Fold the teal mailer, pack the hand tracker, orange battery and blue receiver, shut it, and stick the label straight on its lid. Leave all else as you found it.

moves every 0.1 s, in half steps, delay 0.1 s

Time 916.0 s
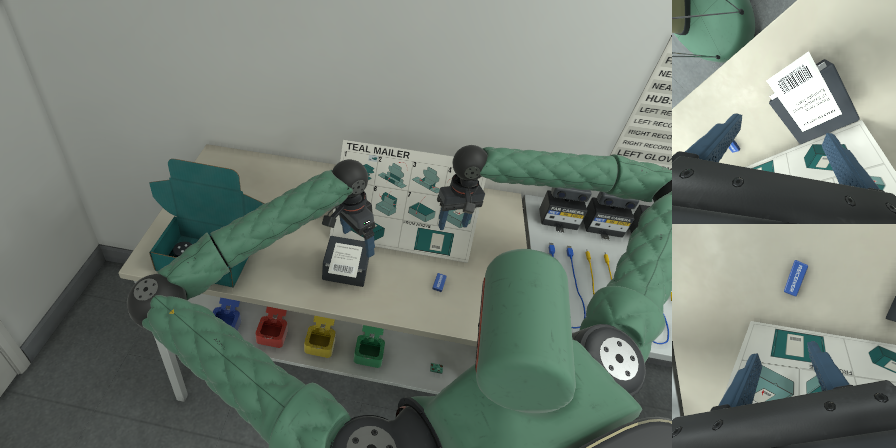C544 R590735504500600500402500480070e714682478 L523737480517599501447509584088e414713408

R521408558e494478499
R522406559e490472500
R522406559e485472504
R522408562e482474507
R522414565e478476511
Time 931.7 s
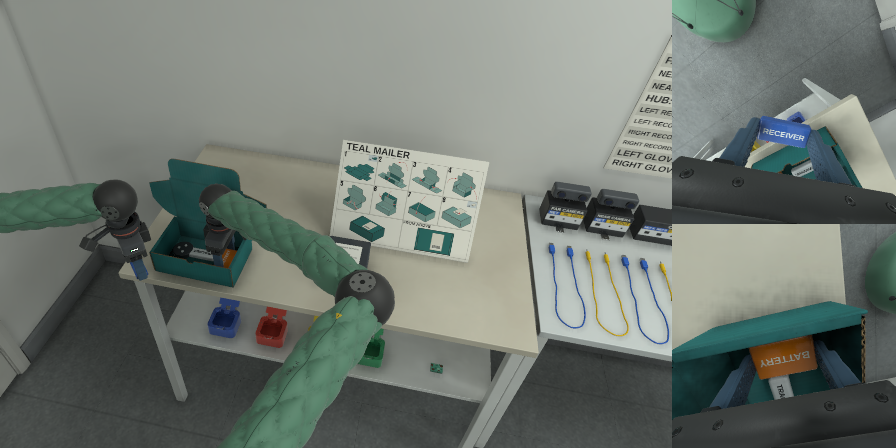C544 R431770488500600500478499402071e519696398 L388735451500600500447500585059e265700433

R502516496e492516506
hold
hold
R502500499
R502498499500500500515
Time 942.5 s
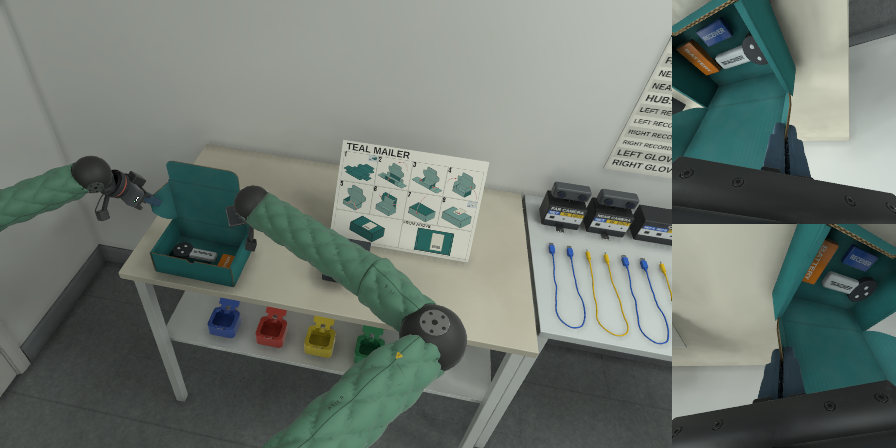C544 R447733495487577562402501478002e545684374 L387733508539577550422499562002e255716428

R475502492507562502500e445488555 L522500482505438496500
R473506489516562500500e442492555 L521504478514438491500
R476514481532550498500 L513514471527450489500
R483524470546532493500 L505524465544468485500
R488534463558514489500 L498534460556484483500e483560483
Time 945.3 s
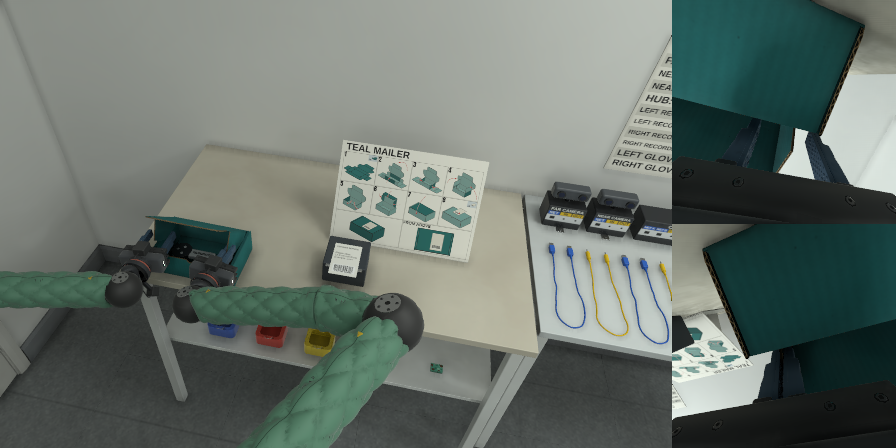C544 R438748483528509596404493528002e534699388 L389748494516509598401507515056e256739424

L486486423498502504500
L472472396491514518500e450472474
L457450409480532539500e412412458
L447438438473546556500
L446440456470548558500
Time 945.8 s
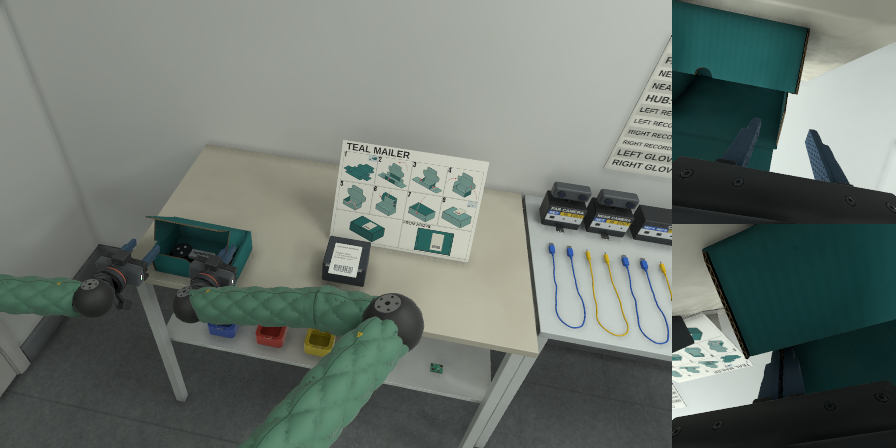C544 R438748483528509596404493529002e534699388 L381740476530526592407487534056e239725415

L454444465470548555500
L475440482470548555500
L500440500472546554500
L528434518470548555500
L551428534468552559500
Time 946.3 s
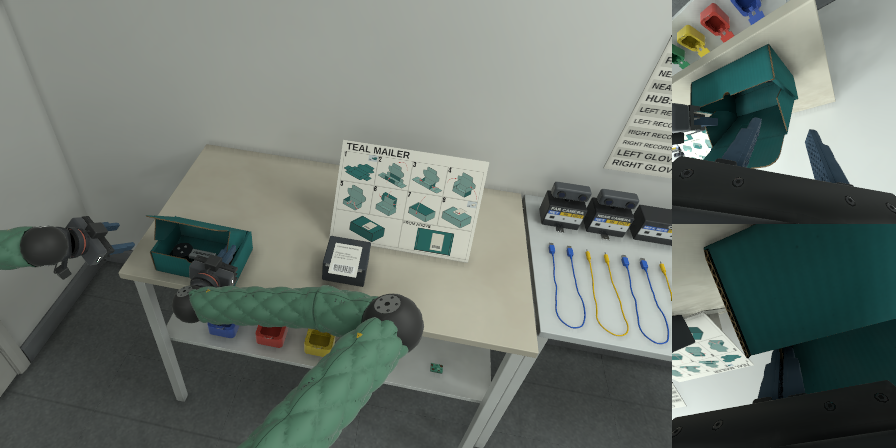C544 R439748483528509596404493529002e534699388 L377726473540564565443462573056e232700410

L565424542468552562500e615398584
L572422544468554565500
L583442541467552561500
L598476538471546552500
L613512534479538543500e681468580
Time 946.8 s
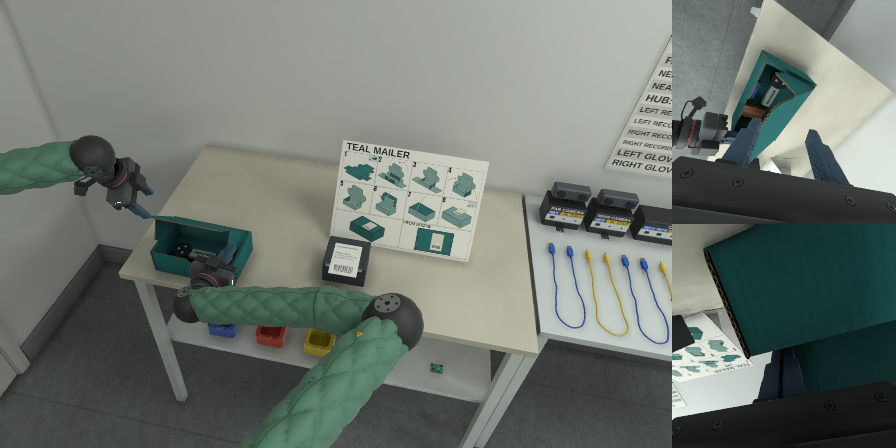C544 R438748483528509596404493529002e533699388 L396712485519594528501472596056e267677430

L620534534483530537500e682482568
L590540512489520527500
L539542478496510514500
L497546458
L486554460
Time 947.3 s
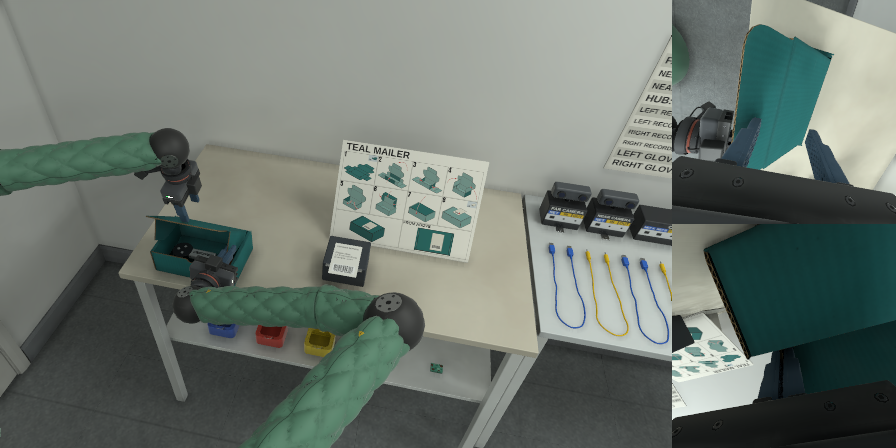C544 R439748483528509596404493528002e533699388 L413722485503598517521483596056e290676439

L492562478
L500568500502500499500e505536509
L503556510503500500500
L502530509503500500500
hold
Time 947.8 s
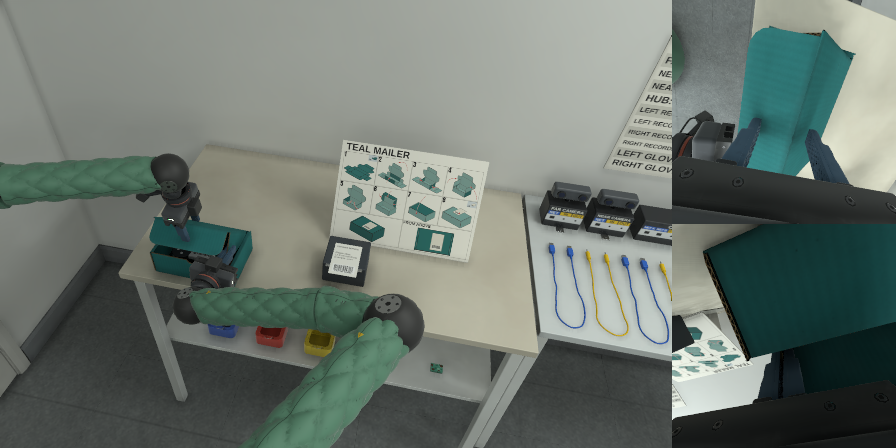C544 R439748483528508596404493528002e534699388 L413734484504598518521482596056e289681440

hold
hold
R502496499500502500540
R500496497500502500540
R499496498500502500540
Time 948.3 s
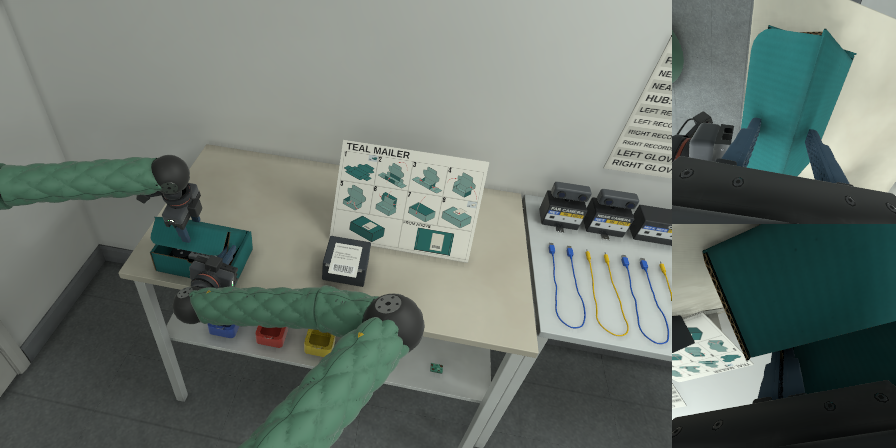C544 R439748483528508596404493529017e534699388 L413735484504598518521482596056e289681440

R499496498498500501540
R499498498500500500538
R500498497500500500500
hold
hold
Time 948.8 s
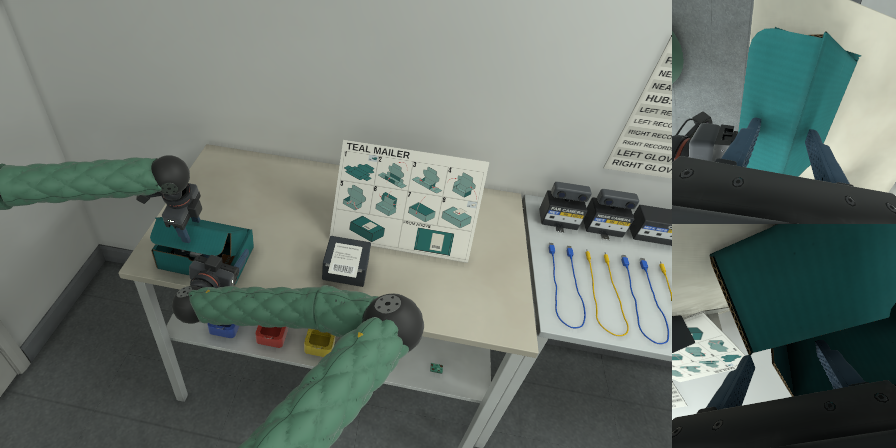C544 R438748483528509596405492529076e533700388 L413735484504598518521482596056e289681440

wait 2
R496494470499498498500e505498496
R485488419495492497500e517492483
R493482400486476489500e552468450
R519482425471454480500e587436404
R546482458461440475500e602412368
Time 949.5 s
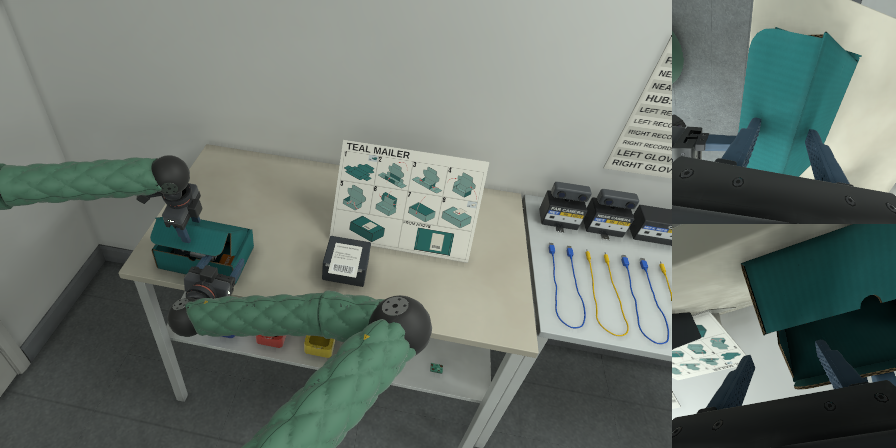C544 R437746469518515597402500518076e544692377 L413735484504598518521482596056e289681440

R553486467457436473500e599422355
R550488472459436474500e586456362
R535492487463442476500e557472399
R520494502469450481500e521466447
R509498511473456483500e496450483
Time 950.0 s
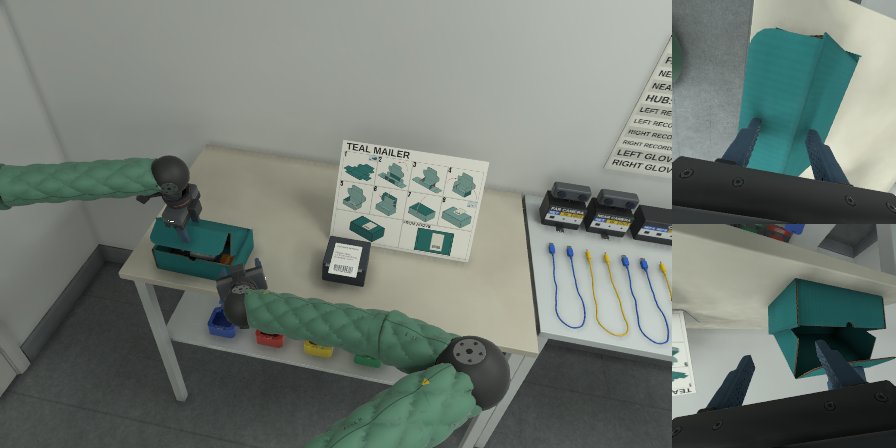C544 R448744463475548584409519463076e561678349 L413735484504598518521481596056e289681440

R503498513475462485500e480434504
R499498514480470488500e462418520
R494500515484476490500e446402531
R497500515486478489500e438402535
R498500517486478489500e439420536
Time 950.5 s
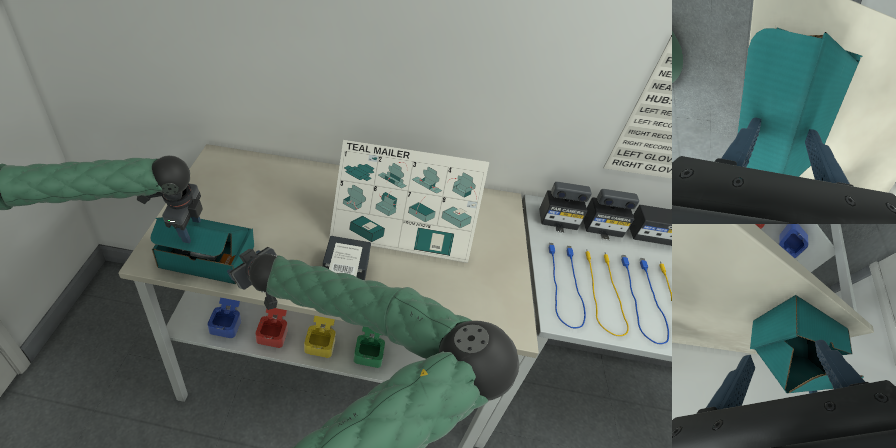C544 R449745467460565565426519435076e553657350 L413735484504598518521481596056e289681440

R498502517486478489500e454456538
R497502518486478489500e479506538
R495504522481472487500e503562544
R495508525477464485500
R496508527473460483500
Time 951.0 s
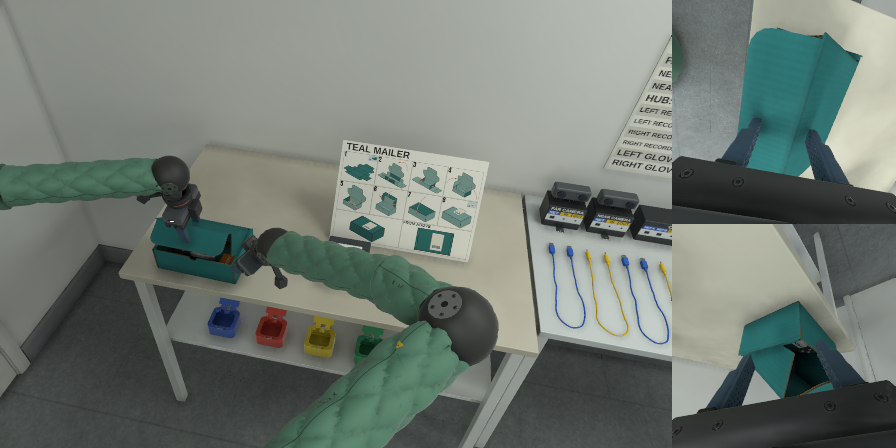C544 R449746472456578545444516419076e549659358 L413735484504598518521481596056e289681440

R491510533473458483500
R478524549472458482500
R469540554476460483500e420548611
R473548537486476489500e438538582
R489540512e472532541
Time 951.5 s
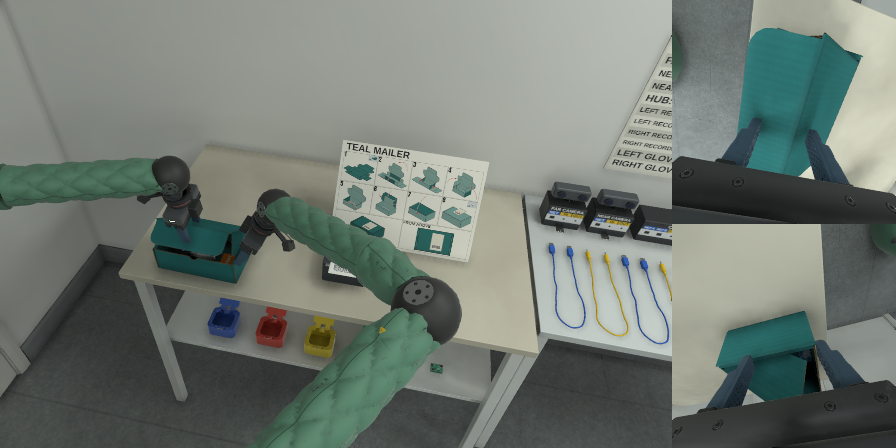C544 R445753484458590510478500402076e537671378 L413735484504598518521481596056e289681440

R499520498500500500500e490524519
hold
hold
hold
L501512507510500497500
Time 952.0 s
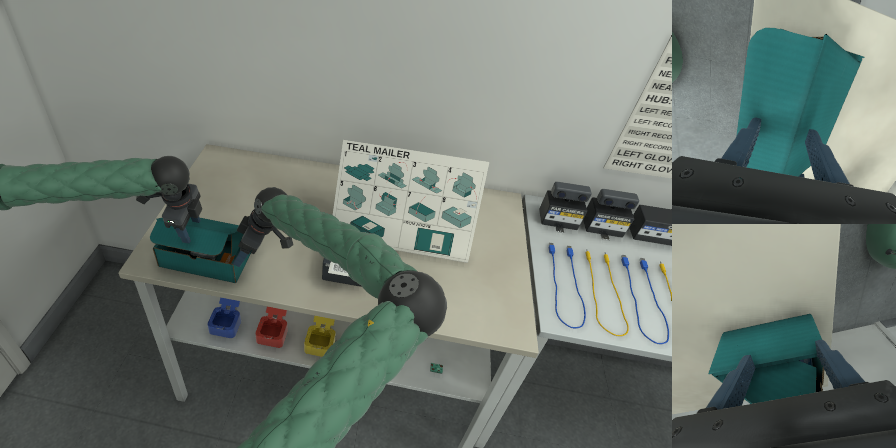C544 R444755485458590510479501402076e537672379 L413735484504598518521481596057e289681440

L501524514522502495500
L502532519523502494500
L502530519519502495500
L503524523504500499500
L503520526493500504500
